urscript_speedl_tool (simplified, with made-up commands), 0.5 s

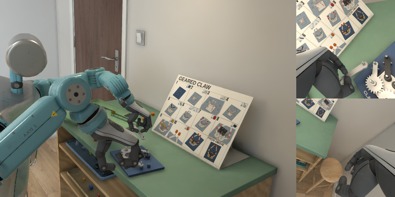R -49 366 597, 0 100 0, 96 0 27, 8, tips 18 30 107, 18 63 108, 6 43 74. L -13 498 1107, -5 100 -8, -92 -8 -39, 2, tips 18 -34 107, 18 -57 108, 7 -45 63. Base. Camera 574, 1 30 95, 100 -5 0

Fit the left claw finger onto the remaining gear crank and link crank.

right: speedl(in_tool([0.000, 0.000, 0.000, 0.00, 0.00, 0.00]), a=5)
right: rq_move(234)
right: set_thumb([0.000, 0.000, 0.000])
right: set_index([0.000, 0.000, 0.000])
right: set_middle([0.000, 0.000, 0.000])
left: speedl(in_tool([0.206, 0.003, 0.044, -0.02, 0.03, 0.61]), a=5)
left: rq_move(255)
left: set_thumb([0.000, 0.000, 0.000])
left: set_index([0.000, 0.000, 0.000])
left: set_middle([0.000, 0.000, 0.000])
set_base([0.000, 0.000, 0.000])
